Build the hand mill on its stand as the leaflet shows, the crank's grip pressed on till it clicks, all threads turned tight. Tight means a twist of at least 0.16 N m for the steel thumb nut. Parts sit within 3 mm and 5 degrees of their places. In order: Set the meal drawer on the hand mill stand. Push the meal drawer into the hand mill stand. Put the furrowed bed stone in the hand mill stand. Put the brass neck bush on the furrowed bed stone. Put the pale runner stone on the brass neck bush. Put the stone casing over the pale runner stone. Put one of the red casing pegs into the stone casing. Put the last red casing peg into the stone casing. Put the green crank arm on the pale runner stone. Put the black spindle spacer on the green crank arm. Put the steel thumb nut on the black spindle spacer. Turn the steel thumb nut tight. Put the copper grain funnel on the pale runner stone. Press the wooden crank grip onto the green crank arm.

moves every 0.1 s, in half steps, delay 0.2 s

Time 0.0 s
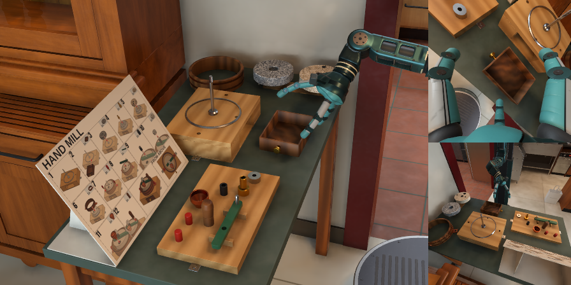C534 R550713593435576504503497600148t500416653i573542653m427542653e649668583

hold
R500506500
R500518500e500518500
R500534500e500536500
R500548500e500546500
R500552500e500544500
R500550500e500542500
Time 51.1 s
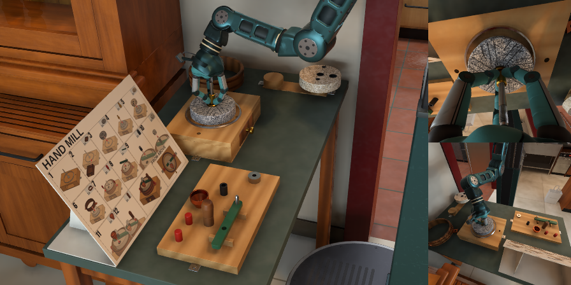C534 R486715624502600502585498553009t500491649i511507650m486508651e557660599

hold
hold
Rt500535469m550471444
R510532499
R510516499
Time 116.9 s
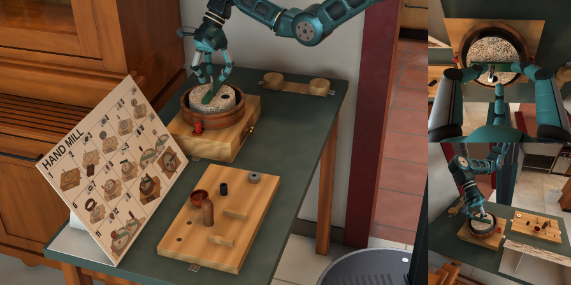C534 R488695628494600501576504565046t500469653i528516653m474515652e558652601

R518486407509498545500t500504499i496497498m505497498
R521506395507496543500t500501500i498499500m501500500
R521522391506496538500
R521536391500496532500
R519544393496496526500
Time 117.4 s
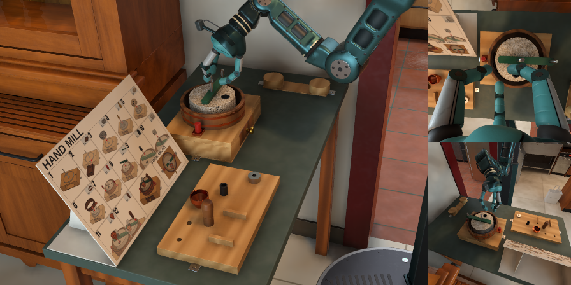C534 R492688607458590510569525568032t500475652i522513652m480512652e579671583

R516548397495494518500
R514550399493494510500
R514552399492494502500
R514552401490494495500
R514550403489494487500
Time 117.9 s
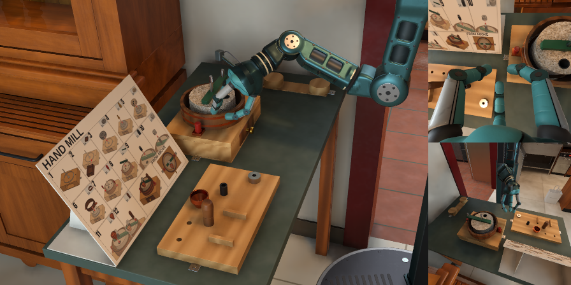C534 R496698579440580506560539570034t500475652i522513653m478513652e602677568

R514546409489494483500
R511540419489494479500
R509536426491494477500
R506528440493496480500
R507522456495496484500
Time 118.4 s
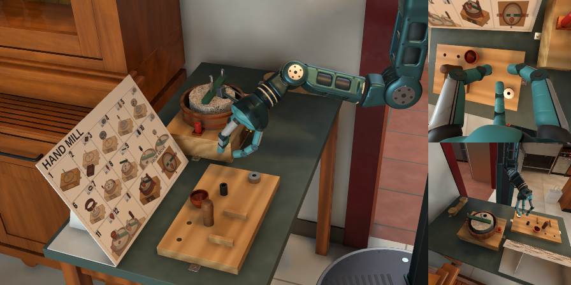C534 R500711554449586497561538569034t500475652i522513653m478513652e605677566

R503512476497498490500
hold
hold
hold
hold
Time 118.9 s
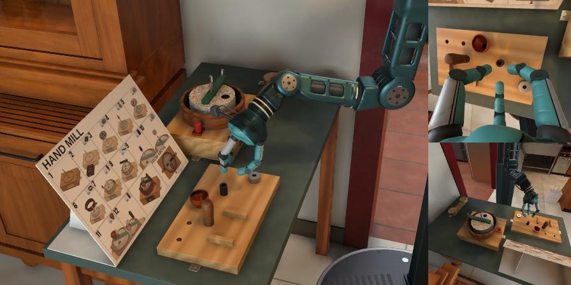C534 R501716544460592492564533569034t500475652i522513653m478513652e601677566

R496506498500500494500
R490512497503500484500
R484518495504500474500
R480522497506500466500
R478524497508498464500
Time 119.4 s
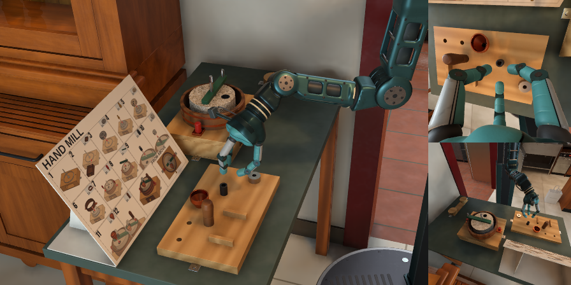C534 R500717544465593493565530570034t500475652i522513653m478513652e597677565

R476526495508500464500
R480534495506500470500
R486542497503500476500
R496540500
R500530500500500496500
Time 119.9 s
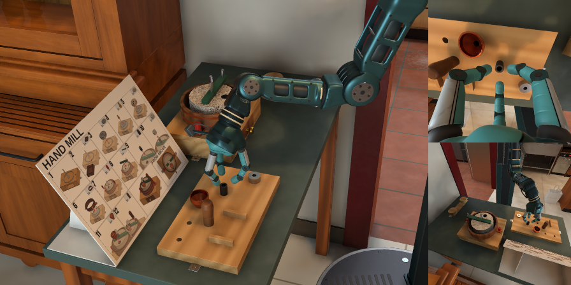C534 R496725543494600499570505571034t500475652i522513653m478513652e577672563

R502518500
hold
R500502500
hold
hold
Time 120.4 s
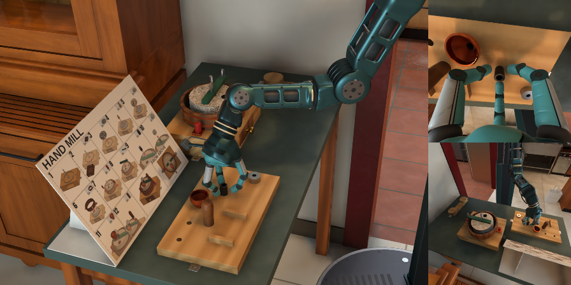C534 R495731543500600499570500571034t500475652i522513653m478513652e573670563

hold
R498500500t500503500i497498500m502499500
Rt500505500i495497500m504498500
Rt500505500
R498500500t500505500i495497500m504498500
Rt500505500i495497500m504498500
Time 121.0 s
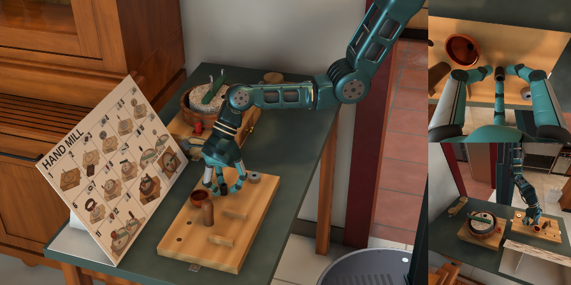C534 R495732543500600499570500571026t500479652i518510653m481511652e573670563

Rt500505500i495497500m504498500
Rt500505500i495497500m504498500
Rt500503500i497498500m502499500
Rt500506497i492495495m508496496
Rt500511494i484491490m515491491
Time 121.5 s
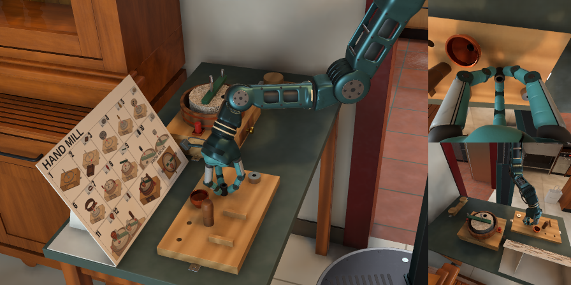C534 R495732543500600499570501571017t500484653i514508654m484509653e573670563

R500500500t500516491i479488486m521488487
R500496500
R500480504
R499464510500500502500m519489488
R498454530501500516500
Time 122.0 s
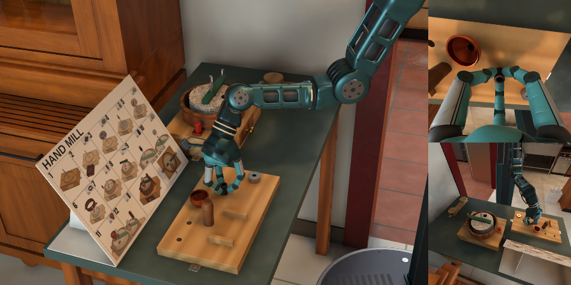C534 R495731543500600499570500571014t500485652i512507652m486508652e573670563

R501452554502500532500
R501450574503500546500
R499446588505500552500
R498446598509500553500
R496448602511500551500
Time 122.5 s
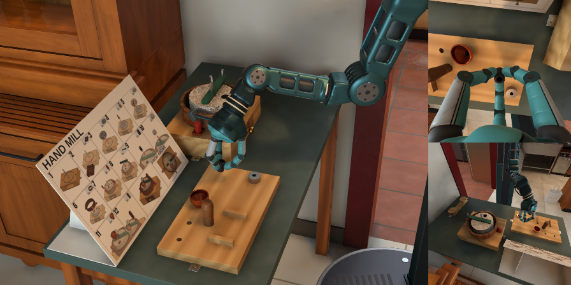C534 R494719555475597501568517571014t500485652i512507652m486508652e584674566

R494450602511500543500
R492450602512502531500
R490448602511502517500
R488444601510502507500
R488444599507500490500
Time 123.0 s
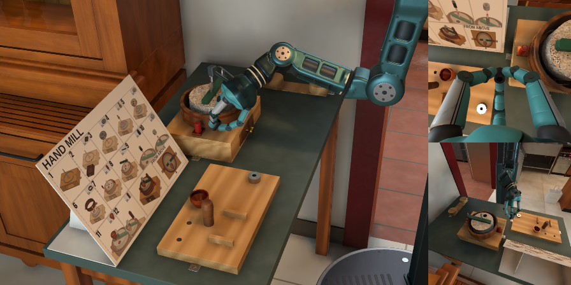C534 R492704582442581509559534574014t500485652i512507652m486508652e598677569

R488444599501500476500
R486444599498502464500
R484448597495502454500
R485456587489500447500
R487466577487500445500
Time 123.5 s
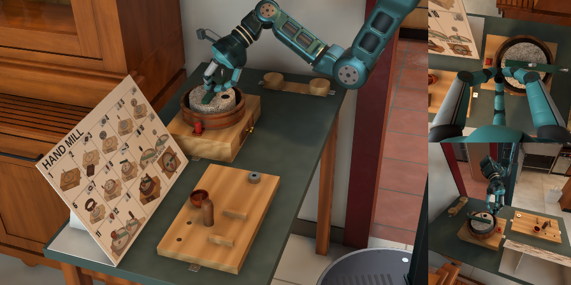C534 R489690608456589511563522574013t500485652i512507652m486508652e580671582

R490484562487500447500
R493500544489500455500
R499506522492500473500
hold
hold
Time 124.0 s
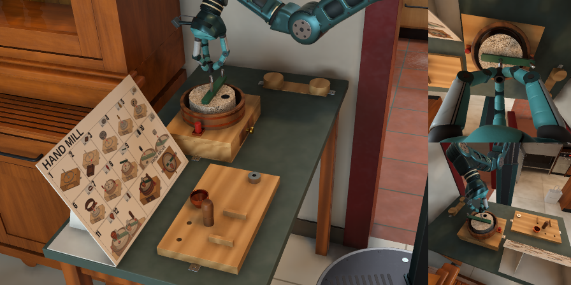C534 R487685624499600500568501573013t500485652i512507652m486508652e554648601

R500500498
hold
hold
hold
R498510500
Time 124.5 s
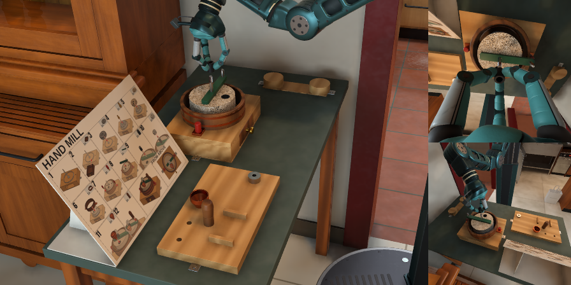C534 R487686624500600499568500573013t500485652i512507652m486508652e553646603

R498520500500500502500
R498522500
R498518500
R500516500
R500514500
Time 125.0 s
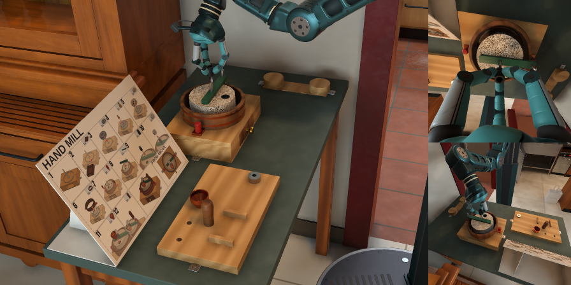C534 R487690624499600499568501573013t500485652i512507652m486508652e553647602

R500508500
hold
R500500500
hold
R500502500
R500516500
R500532500
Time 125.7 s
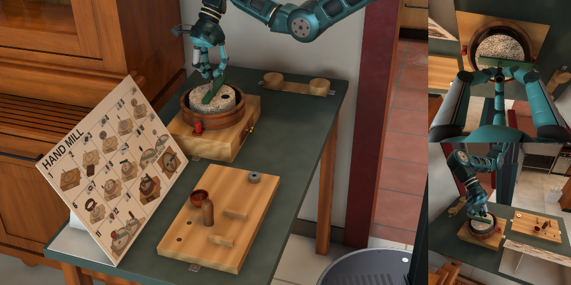C534 R487692624499600499568501573013t500485652i512507652m486508652e554647602

R500542500
R500544500
R500534500
R500522500
R500510500
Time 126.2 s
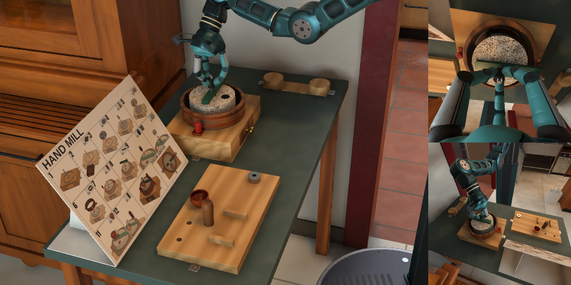C534 R487700624499600499568501573013t500485652i512507652m486508652e554648602

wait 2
Rt500511494i485492491m514492492
Rt500504499i495497498m505497498
Rt500499500i501500500m499500500
Rt500499500i501501500
Rt500498500i501501500m499501500
Rt500498500i502501500m498501500
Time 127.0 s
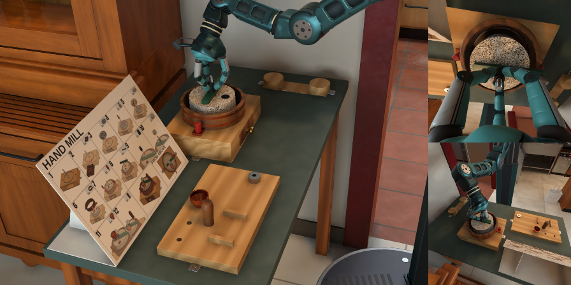C534 R487702624499600499568501573016t500484652i513508653m484509652e555649601

Rt500496500i503502500m497502500
hold
Ri503502500m499501500
R500496500t500498500i503502500
R500482500t500493500i507504500m495503500
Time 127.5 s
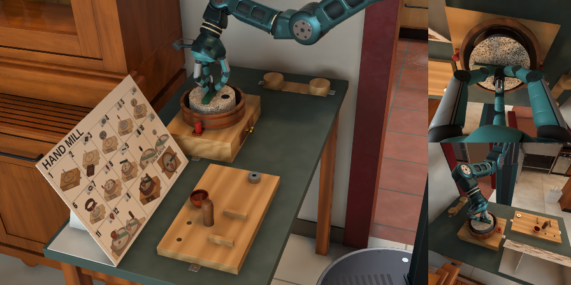C534 R487703625499600499568501573023t500480652i516509653m482511652e555649601

R500464500t500489500i510506500m491505500
R502438492
R509422481
R518430465503500512500
R529452452508500527500
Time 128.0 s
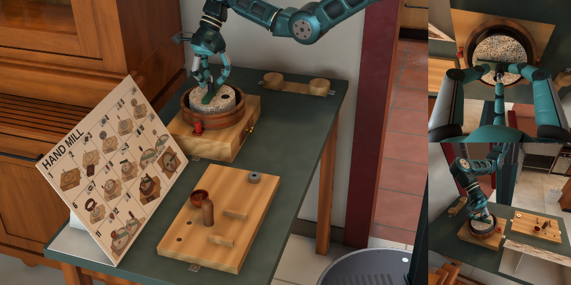C534 R487693624499600499568501573044t500469652i526515653m474515652e554649601

R540480434510500539500
R551502421511500547500
R556526411511500553500
R556544407509500555500
R554556409505500548500
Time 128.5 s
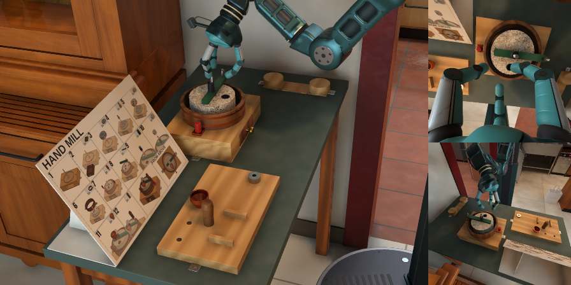C534 R496685608469595508566516574047t500468652i528516653m472516652e578670584

R552562411502500540500
R547562413496500530500
R545562415491498517500
R543562415488496503500
R541562412487496491500
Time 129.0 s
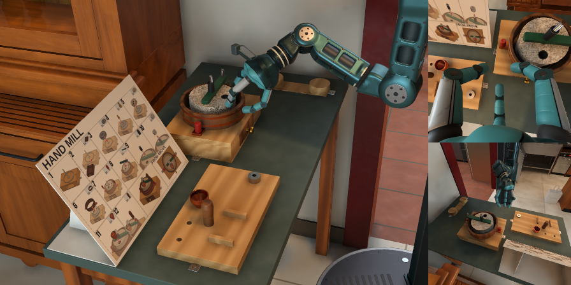C534 R507698587438578510557536574047t500468652i528516653m472516652e609677566

R539556416487498481500
R535552420488498473500
R528542432488498469500
R523534445490498469500
R514522467493498478500
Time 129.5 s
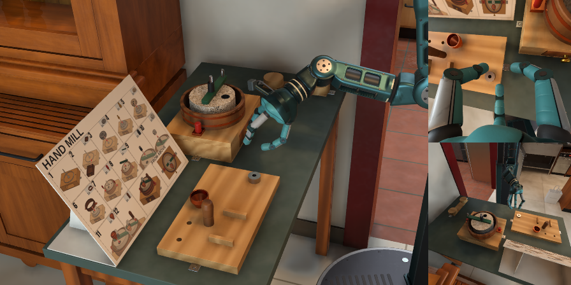C534 R518713565446584500559538571047t500468652i528516653m472516652e624676563

R507510486
hold
hold
R500500500
hold
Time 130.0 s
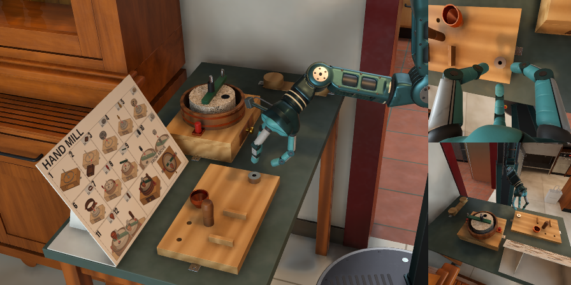C534 R521718557459591495564532570047t500468652i528516653m472516652e622676565

hold
R498500500500500498500
R496506500500500492500
R490512497503500484500
R484520497504500474500
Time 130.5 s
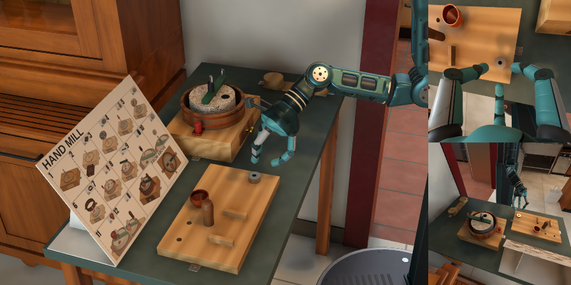C534 R521719556461592495564531570047t500468652i528516653m472516652e620676565

R478524497504500468500
R476528499504500464500
R476530499504500462500
R480534499504500468500
R486538497504500474500
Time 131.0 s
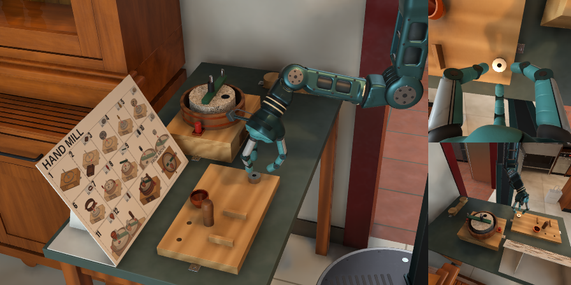C534 R517726556489599499570509571047t500468652i528516653m472516652e602677567

R494536500501500486500
R498528500
R500518500
hold
R500502500
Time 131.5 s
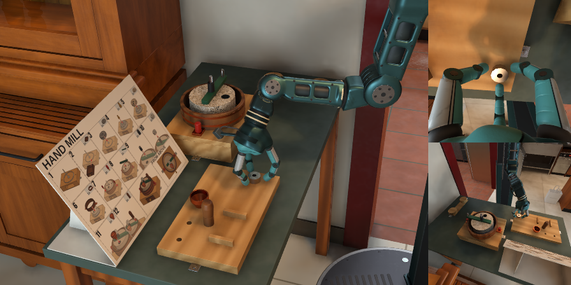C534 R515733556501600500570500571047t500468652i528516653m472516652e594676567

hold
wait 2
Rt500505500i495497500m504498500
R498500502
Rt500505500
Rt500505500i495497500m504498500
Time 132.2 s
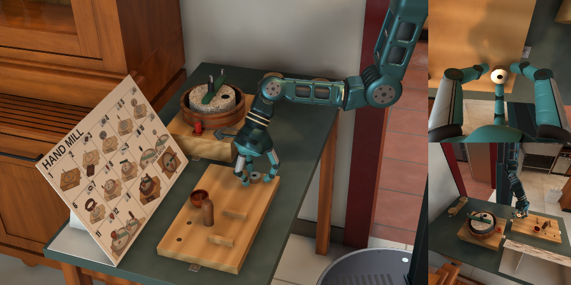C534 R515734556500600500570500571041t500472652i525514653m475515652e594676567

Rt500505500i495497500m504498500
Rt500505500m504498500
Rt500500501i495497500m504498500
Rt500503499i496498498m503498499
Rt500509496i488493494m511494495
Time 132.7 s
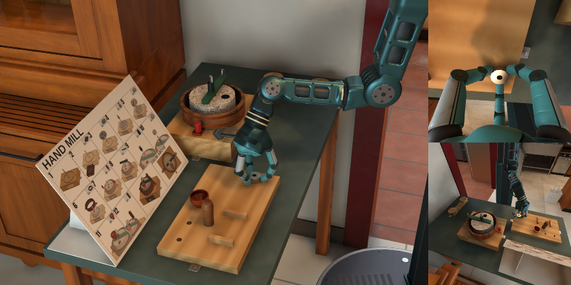C534 R515734556500600500570500571031t500477653i520512653m478513653e593676567

Rt500516492i482489489m518490490
Rt500517492i480488488m520488489
R500496500t500516493
R500480504t500515493i481489489m519489490
R495460510500500502500
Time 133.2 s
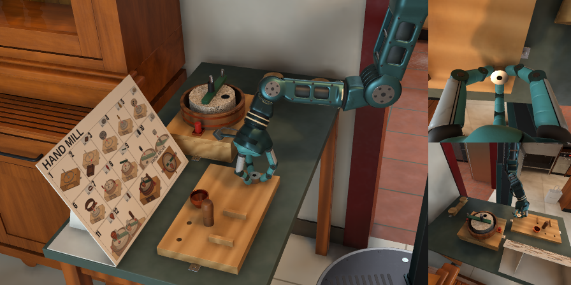C534 R515734556500600500570500571027t500478652i518511652m480512652e594676567

R488446533503500516500
R482442557504498532500
R477440575507498545500
R473440584509500551500
R468440590513500551500
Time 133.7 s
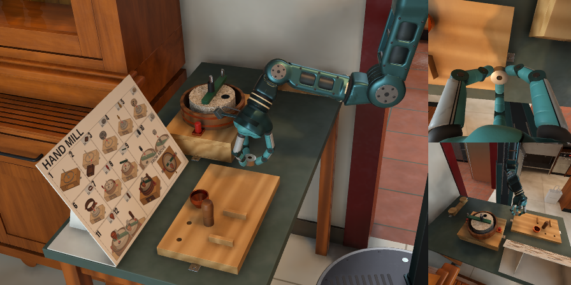C534 R512723564485599502569510572027t500478652i518511652m480512652e597677567

R466442592513500547500
R464442590512500535500
R464440590511500519500
R460436590508500502500
R460436590505500486500
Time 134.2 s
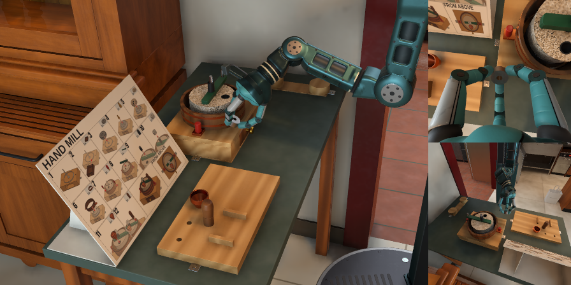C534 R502707588448585511562528574027t500478652i518511652m480512652e603677568

R458438592500502470500
R458438592494502460500
R459446588489500451500
R463460580485500447500
R468478564485500451500
